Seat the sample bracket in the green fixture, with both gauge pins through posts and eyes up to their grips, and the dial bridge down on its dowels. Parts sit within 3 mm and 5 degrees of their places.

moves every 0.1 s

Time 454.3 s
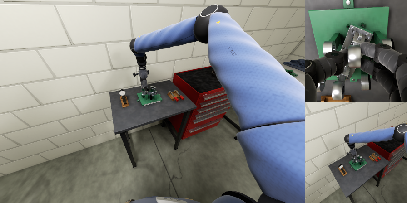C542 R482626441505600501472500596009t500484676i515514677m485517678e555507369

R499507498501500499500
R498506498502499498500
R497504498503499497500
R496502498504498496500
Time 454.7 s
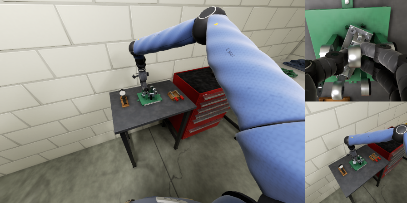C542 R481629441507600504471498596009t500484676i515514677m485517678e554509369

R497501499504497496500
R496501500503497496500
R497501501502498497500
R498500501502498498500
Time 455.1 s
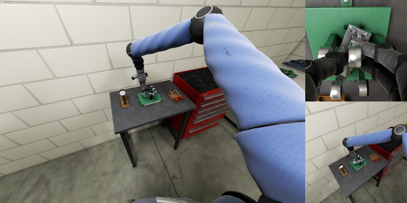C542 R480630441511599509468495595009t500483676i515514677m485516678e551508369

R499499500501499499500
Ri500484493m500482492
hold
R499500501t500517493i500488495m500486494
Rt500506498i500496498m500495498
Rt500499500i500501500m500501500
R500500500t500498500i500503500m500502500
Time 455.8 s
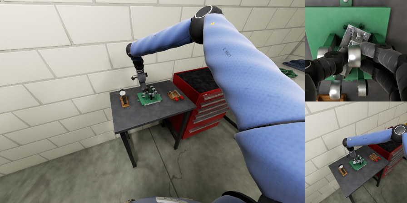C542 R480630442511599509467495594011t500481677i515514677m485516678e551508369

Rt500498499i500505500m500504500
Rt500498499m500504500
R500500499i500506500
Rt500498500i500507501
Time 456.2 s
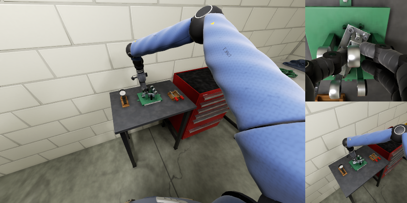C542 R480630442511599510467495594014t500480676i515514676m485520678e551508369

Rt500498500i500508502m500502500
Ri500509502
Rt500497500i500510502m500502500
Ri500510502
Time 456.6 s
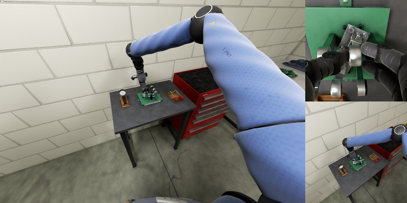C542 R480630442511599510467495594017t500479675i515518676m485521678e551508369

Ri500509502
Rm500502501
R501497500t500497501
R501492499t500491501i500514503m500507501
R503483499500499500500t500490501i500516503e501491497
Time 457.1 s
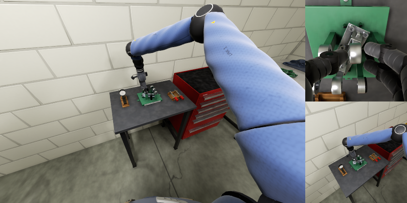C542 R481628441512599509467495594028t500474676i515524678m485525679e551507369

R507475498499495500500t500495501i500515503m500504500e505484494
R518472495499488500500i500510501
R529475492498481500500t500501500i500498499
R541483490497473500500i500493499
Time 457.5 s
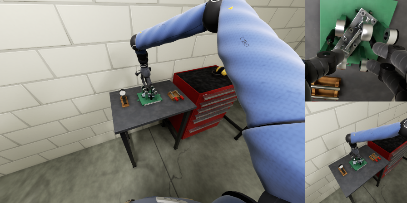C542 R490618440509599510447496585037t500471677i515533679m485527679e560498365

R548493489497467500500i500492499
R552500488497465499500e555496492
R553503488497464499500e556503492
R552507488497465500500e559513493
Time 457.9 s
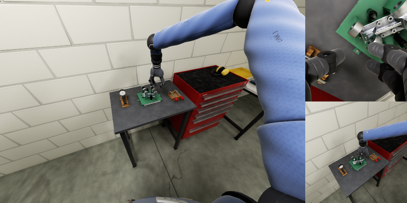C542 R512619435504599510411499546034t500471677i515527678m485527679e584494361

R552510488498466500500e557515491
R551515488498468499500e555522492
R549518489498469499500e551523491
R547523489499471500500e550529491
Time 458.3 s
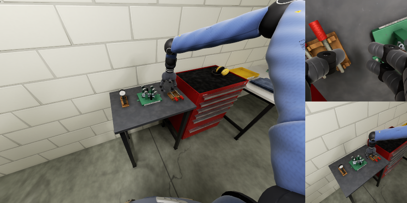C542 R534626431500600509400500501034t500471677i515527678m485527679e608501357

R545524489499473500500e546525488
R541523490500476500500e539525489
R534520492500480500500e535527490
R524514494500486499500e525522493
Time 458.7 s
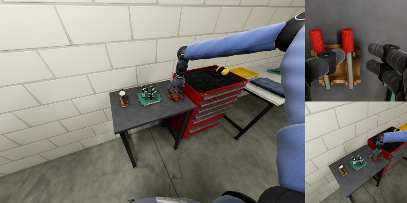C542 R550636428497600509405499468034t500471677i515527678m485527679e626511351

R515509495500491499500e513512496
R506503498
hold
R499498499500500500500
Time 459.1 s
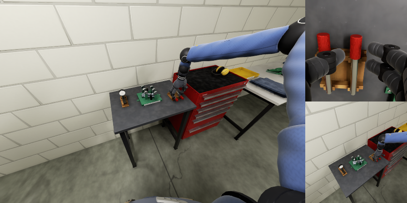C542 R553638428497600508407500463034t500471677i515527678m485527679e629513350

hold
hold
R499501498
R499505498
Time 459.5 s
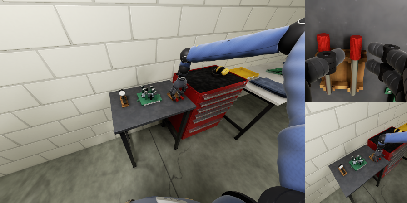C542 R553638427496600508407500463034t500471677i515527678m485527679e630514350

R500510498
R500513498
R500515498
R499514498500499500500t500504500i500495500m500495500
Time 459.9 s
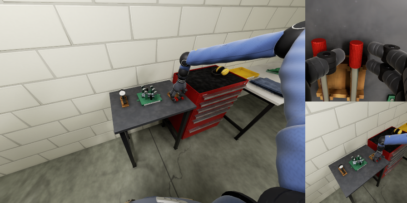C542 R553645427497600508407500463033t500471677i515527678m485527679e630517351

R499510499t500505500i500494500m500494500
R499505499t500505500i500494500m500494500
Rt500505500i500494500m500494500
Rt500505500i500494500m500494500
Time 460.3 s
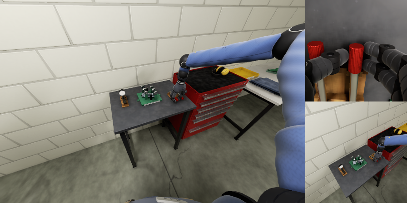C542 R553647427496600508408500462020t500478677i515520678m485520679e630519352

Rt500505500i500494500m500494500
Rt500504498i500496498m500496498
R499499499t500513494i500490495m500489495
Rt500522489i500483492m500482492
Rt500525489i500482492m500481492
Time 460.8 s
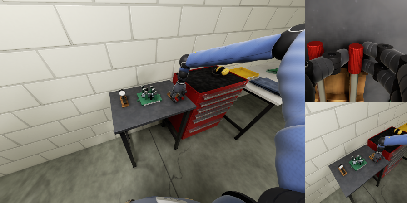C542 R553647427496600508408500462015t500480676i515517678m485518678e630519352

Rt500523490
Ri500482493m500481492
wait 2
R499494499
R499489498
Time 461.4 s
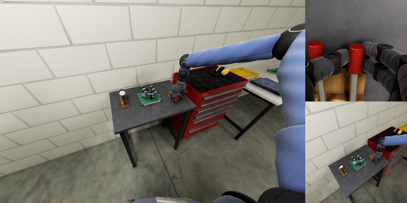C542 R553647427496600508408500462015t500480676i515517678m485518678e630519352

R496483494e499491498
R491478489
R484475482
R479478475
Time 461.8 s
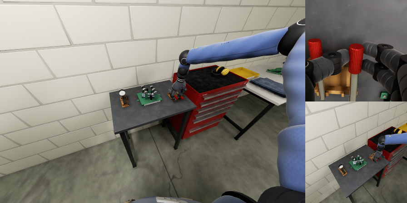C542 R550639423496600508408500462015t500480676i515517678m485518678e630514350

R474483467501500500500
R469487462e498493499
R467491459e494494502
R465492460500500500500e491495504
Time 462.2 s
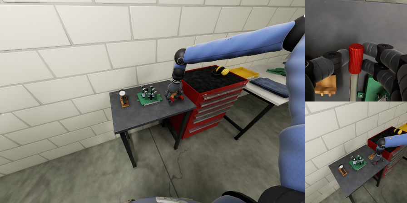C542 R538634408497599510408500462015t500480676i515517678m485518678e629510350

R463493462501500501500e487497506
R461494465e484496508
R459494470e477497512
R456495476e471498515
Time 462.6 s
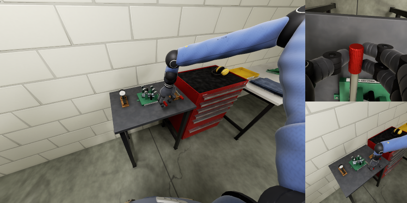C542 R522632393496599511407501462015t500480676i515517678m485518678e621507353

R455497486e465500517
R457498496e465501516
R464499505e470502513
R471498510e475504511
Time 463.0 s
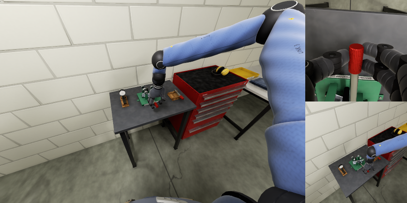C542 R505632391496599510407500462015t500480676i515517678m485518678e606506360

R481498510e484503507
R489498507
R495498503
R498497500
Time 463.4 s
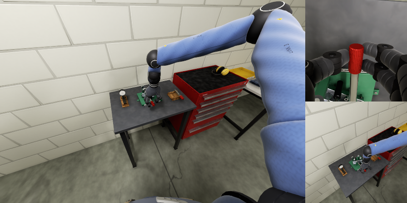C542 R499632394496599510407500462015t500480676i515517678m485518678e600506362

hold
hold
R498498500
R498498502
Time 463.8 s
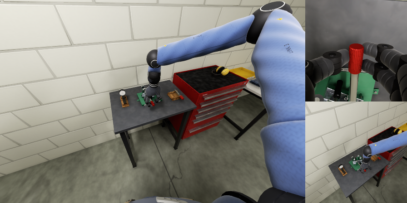C542 R499632395496599510407500462015t500480676i515517678m485518678e600506362

R497497504
R496497506
R496497507
R496498508500500499500
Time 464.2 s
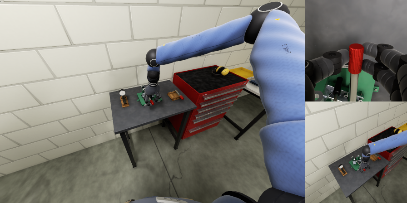C542 R498631397496599510407500462015t500480676i515517678m485518678e599506362

R496498506
R497498503
hold
R499498499
hold
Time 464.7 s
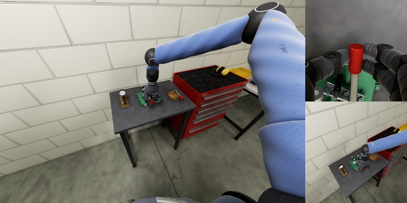C542 R497631399497599510408500462015t500480676i515517678m485518678e597506363

hold
R498498502
R497498505
R494498510
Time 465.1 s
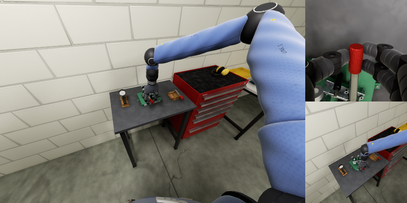C542 R497631401497599510408500462015t500480676i515517678m485518678e596507363

R492498515
R491498520e488504505
R490498523e486502505
R489498524e485503505
